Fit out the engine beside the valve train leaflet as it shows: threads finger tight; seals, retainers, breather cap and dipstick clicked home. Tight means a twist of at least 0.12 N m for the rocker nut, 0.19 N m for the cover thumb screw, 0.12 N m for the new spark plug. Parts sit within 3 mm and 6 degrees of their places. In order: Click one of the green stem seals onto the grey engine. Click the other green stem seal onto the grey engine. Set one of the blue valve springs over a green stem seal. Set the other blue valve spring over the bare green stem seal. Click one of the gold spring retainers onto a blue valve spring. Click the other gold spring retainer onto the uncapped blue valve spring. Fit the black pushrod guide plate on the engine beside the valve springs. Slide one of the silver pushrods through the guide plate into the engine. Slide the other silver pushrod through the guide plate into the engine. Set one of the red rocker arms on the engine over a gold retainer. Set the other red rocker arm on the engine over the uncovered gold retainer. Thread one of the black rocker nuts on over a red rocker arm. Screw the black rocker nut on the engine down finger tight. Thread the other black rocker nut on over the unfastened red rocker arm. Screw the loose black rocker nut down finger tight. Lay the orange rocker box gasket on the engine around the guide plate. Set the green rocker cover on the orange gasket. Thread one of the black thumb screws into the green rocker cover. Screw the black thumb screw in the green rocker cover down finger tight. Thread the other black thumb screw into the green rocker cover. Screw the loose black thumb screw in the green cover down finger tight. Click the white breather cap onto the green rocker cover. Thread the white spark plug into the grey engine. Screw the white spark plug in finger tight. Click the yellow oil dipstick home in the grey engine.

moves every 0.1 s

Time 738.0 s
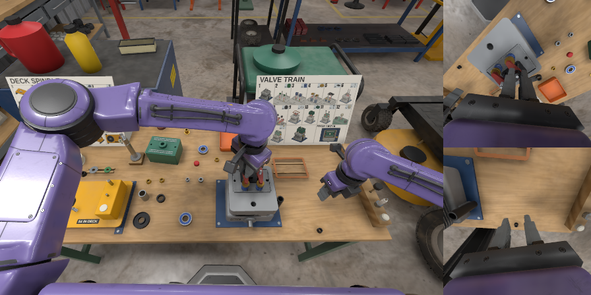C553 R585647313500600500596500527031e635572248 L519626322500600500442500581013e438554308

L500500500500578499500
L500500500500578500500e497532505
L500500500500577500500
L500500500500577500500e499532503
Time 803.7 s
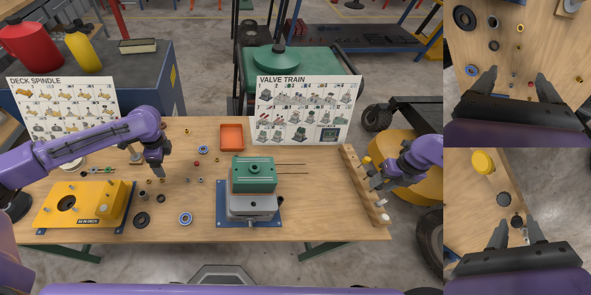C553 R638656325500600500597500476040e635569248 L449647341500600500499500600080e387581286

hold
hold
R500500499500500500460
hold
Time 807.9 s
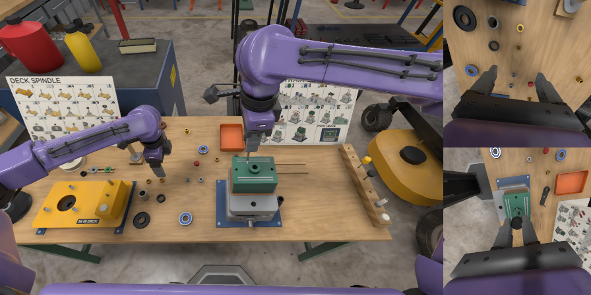C553 R516593322501600500489500599023e595540294 L449647341500600500499500600080e387581286

R481520498500488501500e489532520
R491518499e496526513
R497512499e499520508
R499508499e500514505
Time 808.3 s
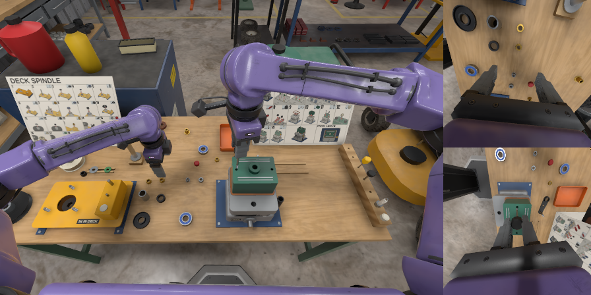C553 R512599322500600500479500598023e592549299 L449647341500600500499500600080e387581286

Re500509503
hold
hold
hold
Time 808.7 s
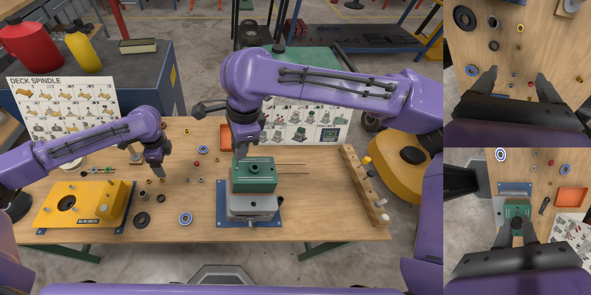C553 R512600322500600500478500598023e592551300 L449647341500600500499500600080e387581286

R500501501
R499502501
R499504501
R499505501
R500506500
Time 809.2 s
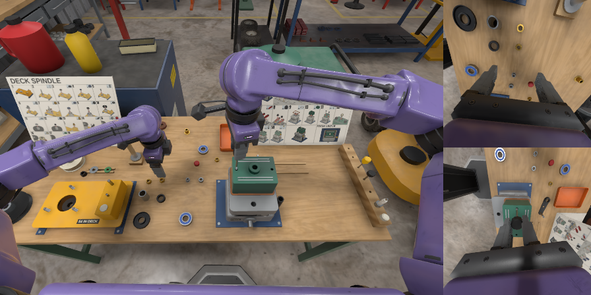C553 R511601322500600500478500598023e592552300 L449647341500600500499500600080e387581286

R500506500
hold
hold
hold
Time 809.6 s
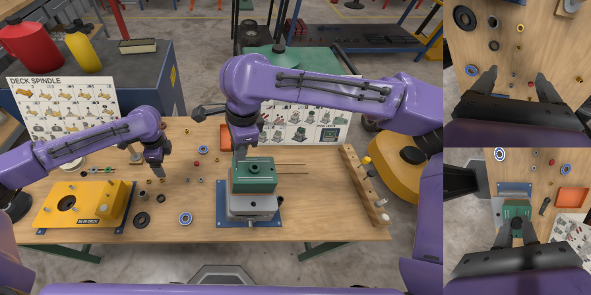C553 R511602322500600500478500598023e592552300 L449647341500600500499500600080e387581286

hold
R500509499
R500520499
R501531499
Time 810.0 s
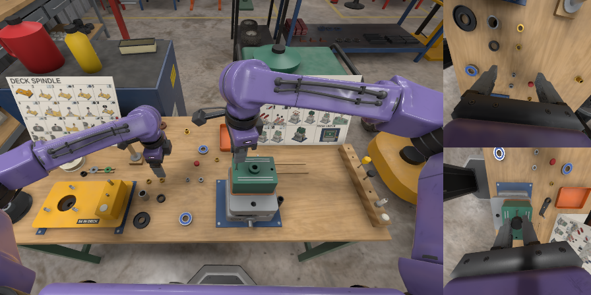C553 R511606322500600500478500598023e592554301 L449647341500600500499500600080e387581286

R501537500
R501538500
R500535500e503523503
R500525499
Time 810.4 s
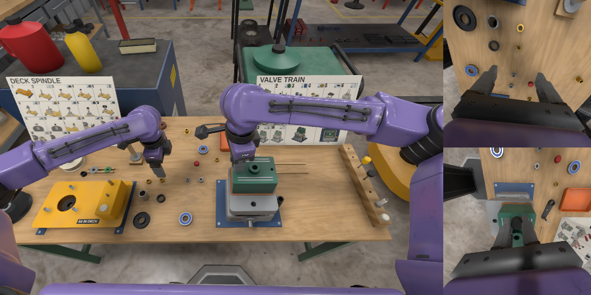C553 R511617322500600500478500598023e593560302 L449647341500600500499500600080e387581286

R500516499500503500500
R500508500500523500500
R500503500500545500500e500487498
R500501500500564500500
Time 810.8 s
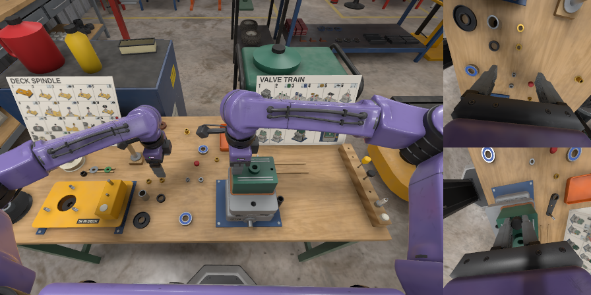C553 R511620322500600500505500600023e593561302 L449647341500600500499500600080e387581286

R500501500500573500500e498476496
R500501500500576500500
R500501500500577500500e495474495
R500501500500577500500
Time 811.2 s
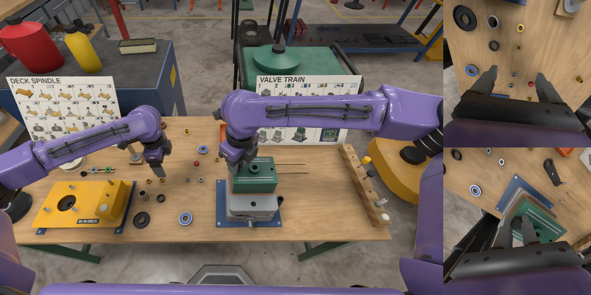C553 R511620322500600500576500565023e592553300 L449647341500600500499500600080e387581286

R500501500500577500500
R500501500500578500500e491472493
R500501500500578500500
R500501500500578500500e489473492
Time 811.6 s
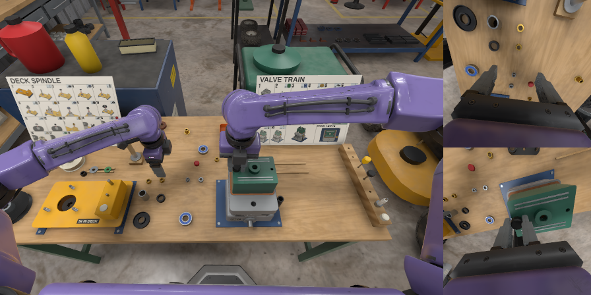C553 R511620322500600500599500486023e589543298 L449647341500600500499500600080e387581286

R500501500500577500500
R500501500500577500500
R500501500500577500500e483471489
R499501500500577500500
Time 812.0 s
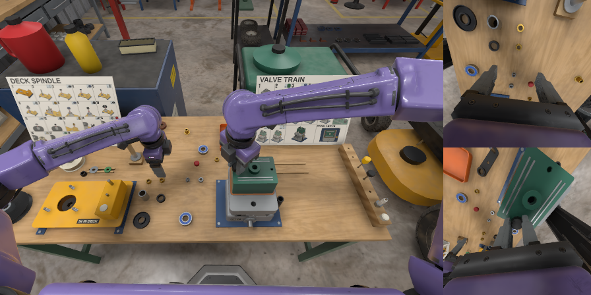C553 R512620322500600500556500417023e585534295 L449647341500600500499500600080e387581286

R499501500500578500500
R499501500500578500500e477471485
R499501500500578500500
R499501500500577500500
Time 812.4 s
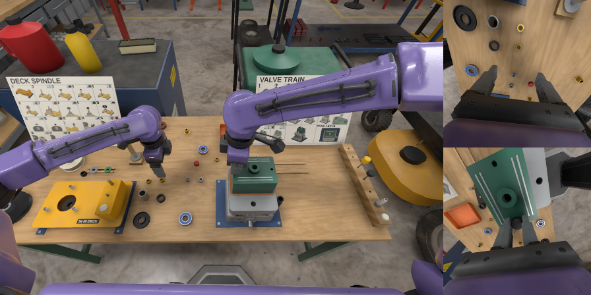C553 R511620322500600500476500403023e578525290 L449647341500600500499500600080e387581286

R499501500500577500500
R499501500500577500500e469475480
R499501500500577500500
R499501500500577500500
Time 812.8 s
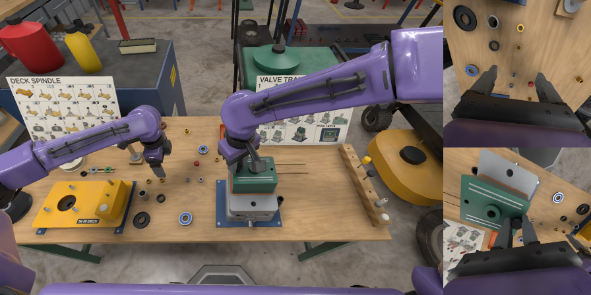C553 R511620322500600500412500453023e568517284 L449647341500600500499500600080e387581286

R499501500500578500500
R499501500500578500500e464485478
R500501501500574500500
R500501501500554500500
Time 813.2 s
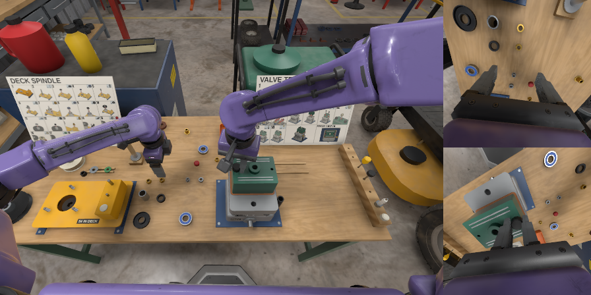C553 R512620322500600500405500532023e557511277 L449647341500600500499500600080e387581286

R500500501500531500500
hold
hold
hold
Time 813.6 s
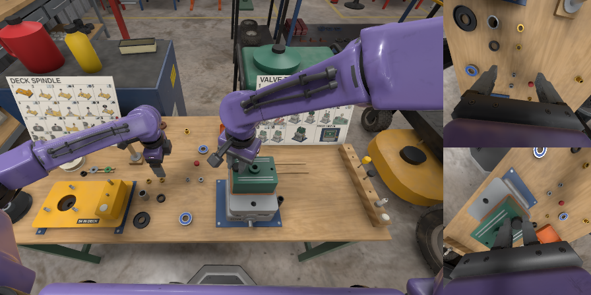C553 R512620322500600500413500549023e554510275 L449647341500600500499500600080e387581286

hold
R500501501500500500511
hold
hold
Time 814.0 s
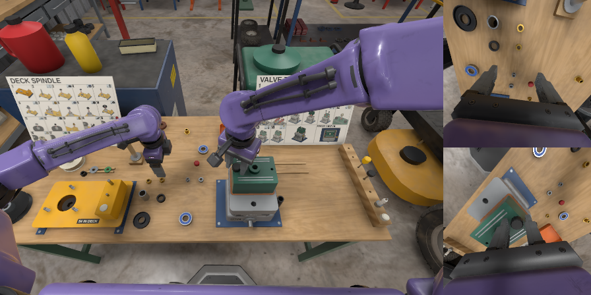C553 R512620322500600500413500550034e553510275 L449647341500600500499500600080e387581286

hold
R499499499500495500500
R500499499500476500500
R500499499500454500500
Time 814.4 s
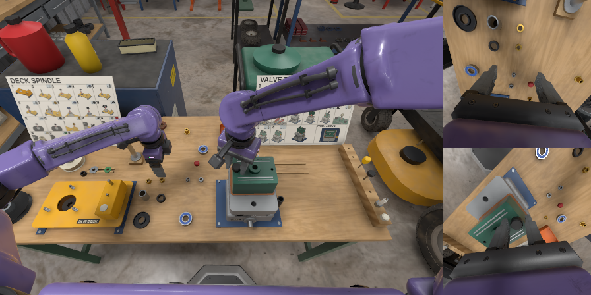C553 R512620322500600500408500539034e554510275 L449647341500600500499500600080e387581286

R500500500500436500500
R500501500500427500500e537515523
R501500500500424500500
R500500500500423500500
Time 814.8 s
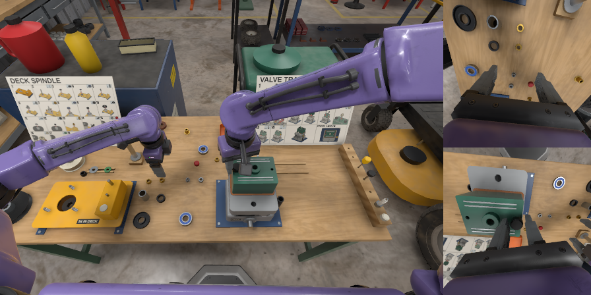C553 R511620322500600500407500463034e564514281 L449647341500600500499500600080e387581286

R500500501500423500500
R500500501500423500500e533526522
R500500501500423500500
R501500500500423500500
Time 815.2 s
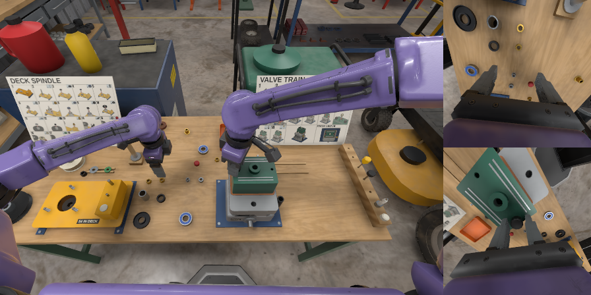C553 R511620322500600500465500406034e575522288 L449647341500600500499500600080e387581286

R501500500500423500500e527530517
R500500500500423500500
R500500500500423500500
R500500500500423500500e520531514
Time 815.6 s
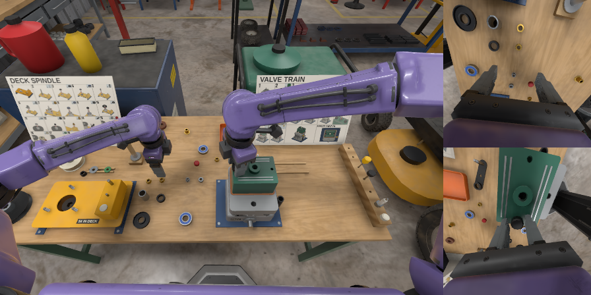C553 R511620322500600500546500411034e582531293 L449647341500600500499500600080e387581286

R500500500500423500500
R500500500500423500500
R500500500500423500500e515531511
R500500500500423500500
